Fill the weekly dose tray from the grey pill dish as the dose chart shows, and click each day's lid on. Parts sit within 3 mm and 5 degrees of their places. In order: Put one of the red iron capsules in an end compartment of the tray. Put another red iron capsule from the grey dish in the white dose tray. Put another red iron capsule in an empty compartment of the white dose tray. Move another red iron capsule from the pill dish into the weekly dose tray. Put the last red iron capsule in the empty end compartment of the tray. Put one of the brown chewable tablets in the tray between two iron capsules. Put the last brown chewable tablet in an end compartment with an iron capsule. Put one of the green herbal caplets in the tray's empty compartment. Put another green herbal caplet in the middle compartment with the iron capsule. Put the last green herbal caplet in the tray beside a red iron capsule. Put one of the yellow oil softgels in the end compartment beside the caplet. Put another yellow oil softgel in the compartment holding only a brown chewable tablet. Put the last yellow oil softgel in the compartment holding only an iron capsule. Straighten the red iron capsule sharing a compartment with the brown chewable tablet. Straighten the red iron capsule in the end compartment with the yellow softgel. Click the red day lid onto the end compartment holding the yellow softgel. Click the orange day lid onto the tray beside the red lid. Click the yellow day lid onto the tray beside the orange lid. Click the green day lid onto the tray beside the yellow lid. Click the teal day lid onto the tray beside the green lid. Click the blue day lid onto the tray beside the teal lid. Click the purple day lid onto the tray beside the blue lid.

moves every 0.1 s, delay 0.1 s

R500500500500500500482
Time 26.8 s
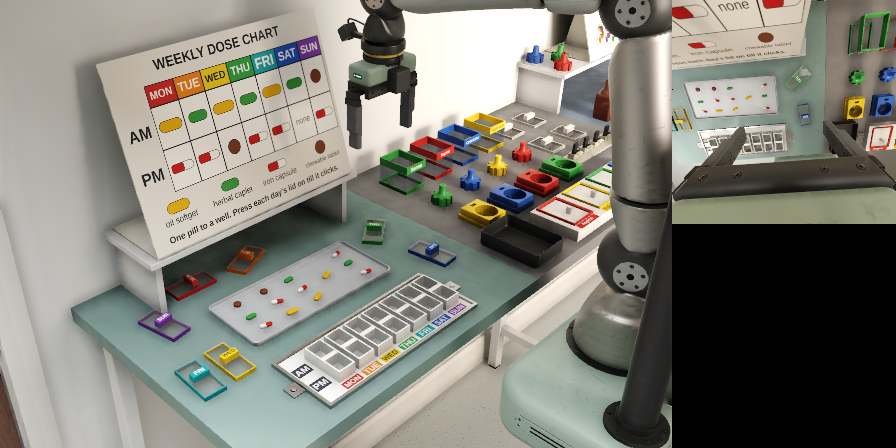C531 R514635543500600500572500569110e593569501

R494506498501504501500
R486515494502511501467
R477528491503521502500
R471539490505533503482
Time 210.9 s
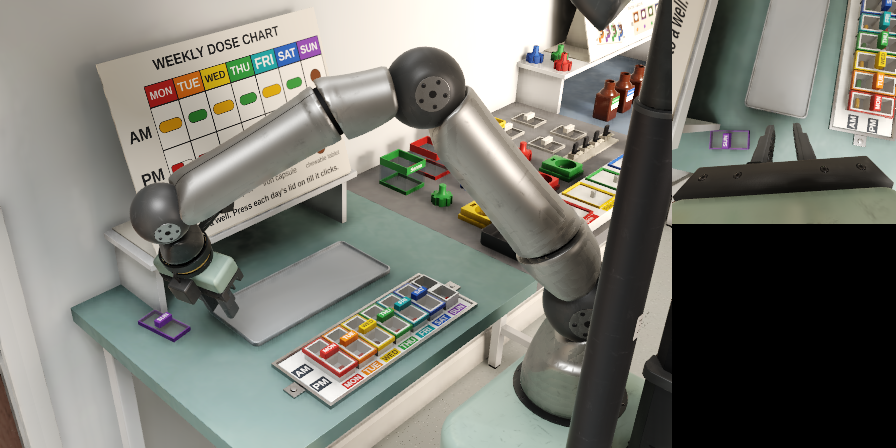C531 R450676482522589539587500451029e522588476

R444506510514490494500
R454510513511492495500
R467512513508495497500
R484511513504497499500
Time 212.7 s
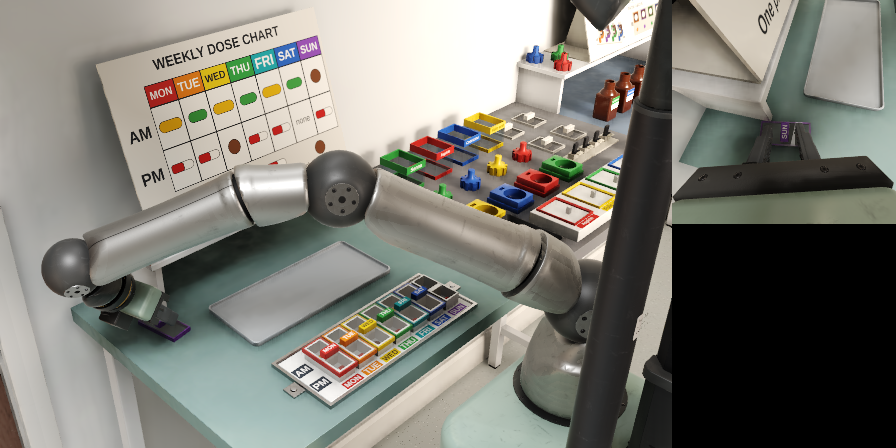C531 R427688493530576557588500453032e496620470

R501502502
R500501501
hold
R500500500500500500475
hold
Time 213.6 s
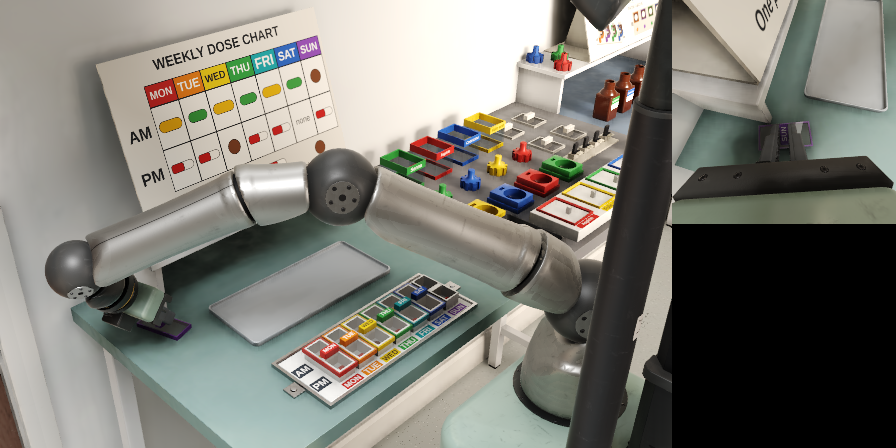C531 R427689494530576557588500453011e496620470

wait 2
R499493498
R500486494
R511487488500501500500e508486500
R526493482500502500500
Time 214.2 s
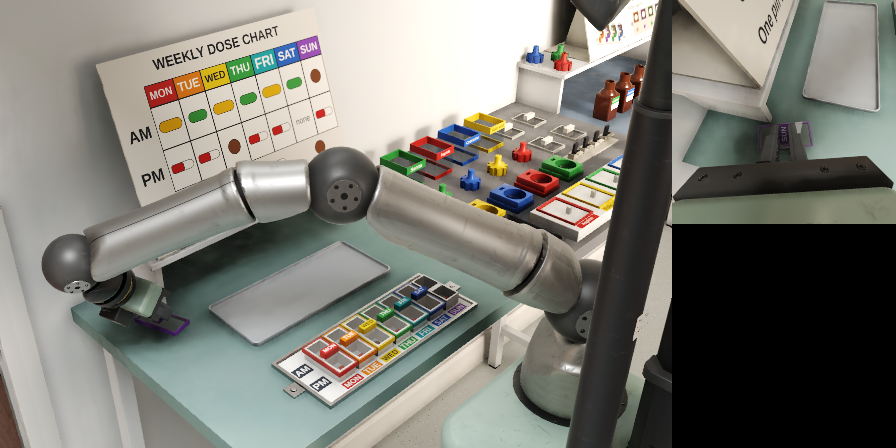C531 R428685492530577557588501452011e497619470

R541494482500503500500
R551492484500504499504
R555492491500504499500
R557493496499505500500
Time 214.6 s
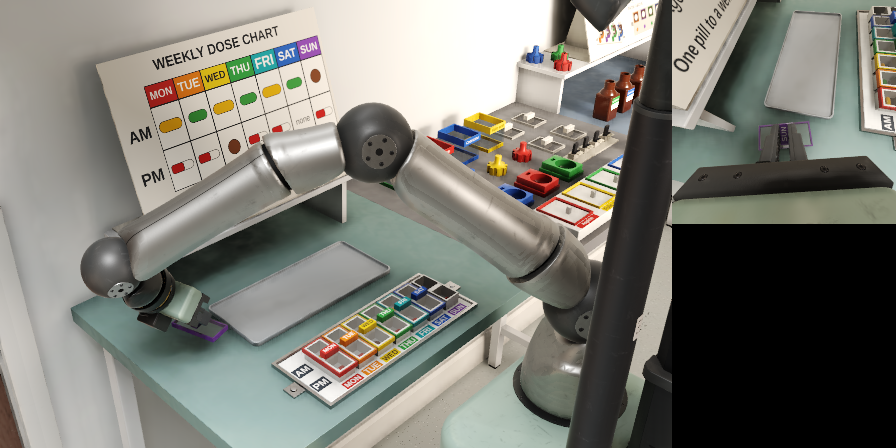C531 R446682485533576556586501449011e506604470

R558492501499505500500
R557492504500505499500
R557493507500506499500e537472507
R557493511500506500500
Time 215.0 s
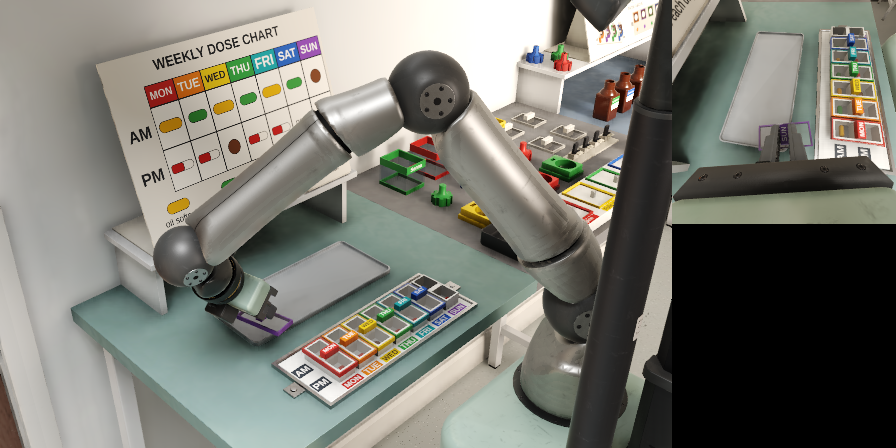C531 R471679485536576553582501443011e523588470

R556493513499506500500
R555493515499506499500
R554494518500506499500
R554495519500505500500
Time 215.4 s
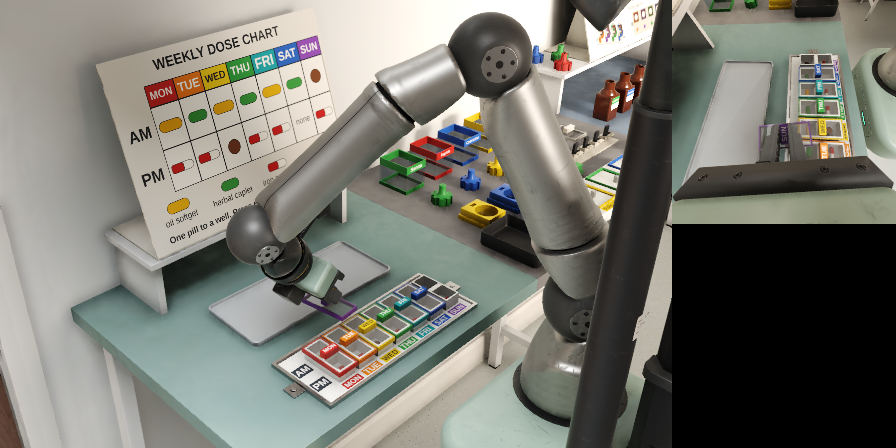C531 R496676491541577550577500436011e541577472

R554495521500505500500
R553496524500505499500
R551497525500504499500
R549499526500504500500
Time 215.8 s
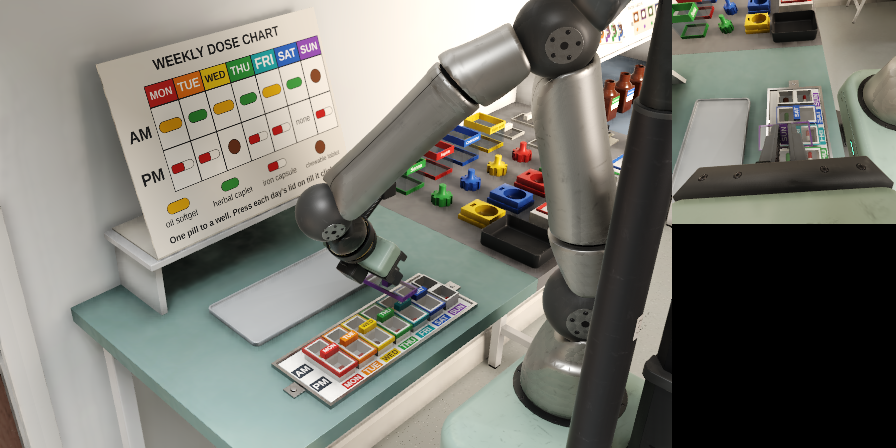C531 R522675502545577546572500431011e564569470

R541504523500503500500
R530508519500502500500
R516511511
R505512503
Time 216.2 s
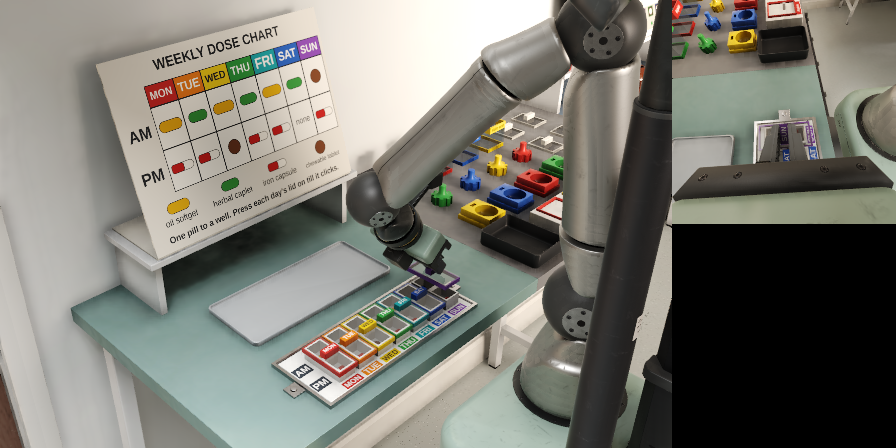C531 R536678510546577544569500428011e571568469

R499508500
hold
hold
R499502500
R499505501
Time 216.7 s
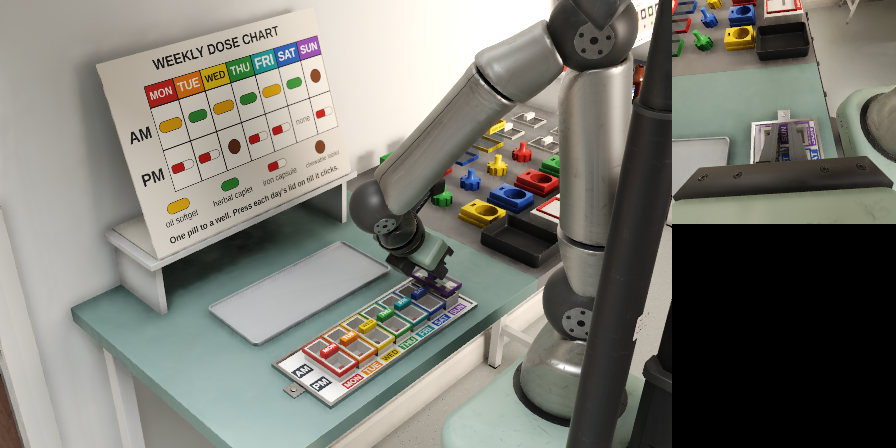C531 R536680510546577545570500428011e569569470

R499507501
R500508500
R500507500
R500504500
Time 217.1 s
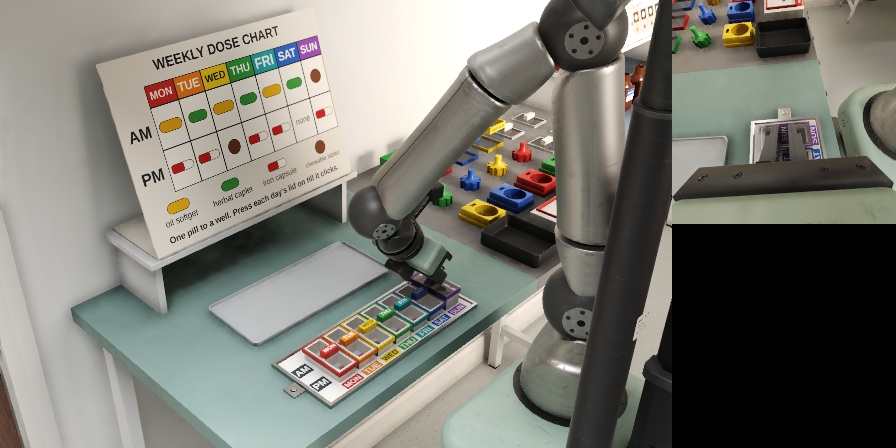C531 R536683510546577545569500428011e566569471

R499503499500500500500
hold
hold
R500494500
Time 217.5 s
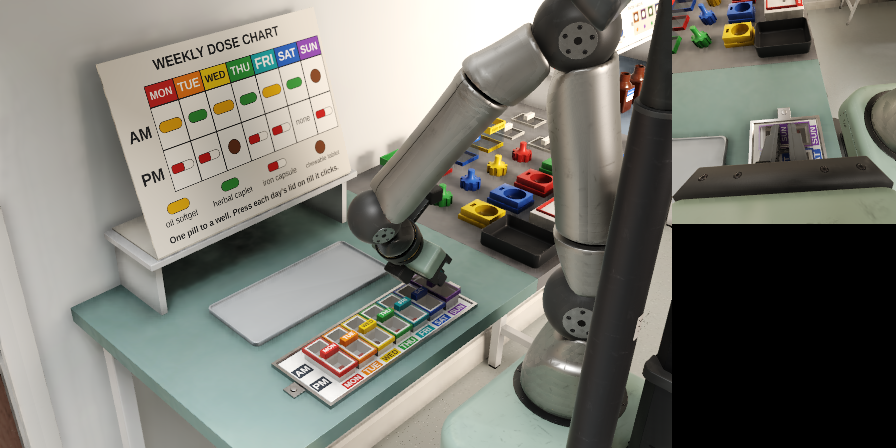C531 R536683510547576545570500428011e565569472

R500486500
R500489500
hold
hold
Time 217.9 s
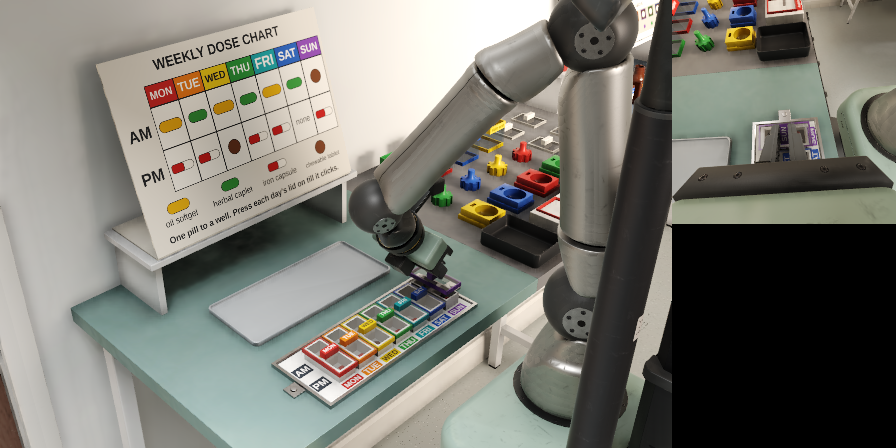C531 R536679510546577545570500428011e569569470

hold
hold
R501503500
R501506499
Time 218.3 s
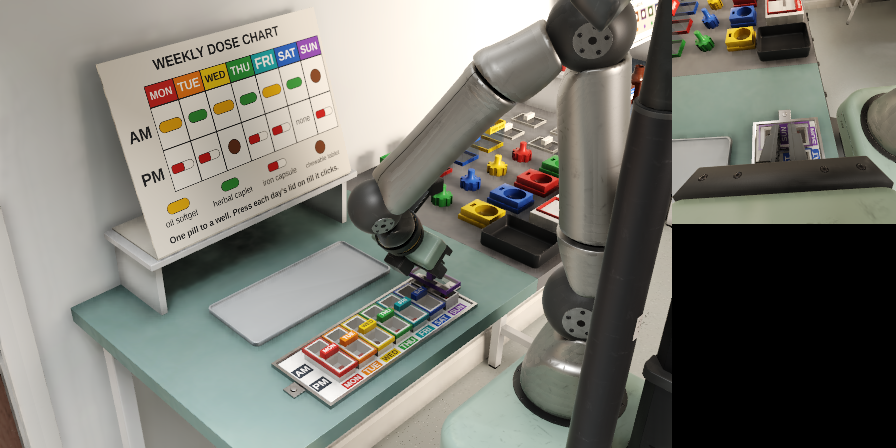C531 R536680510546577545570500428011e569569470

R501508499
R500508500
R500506500
R500504500
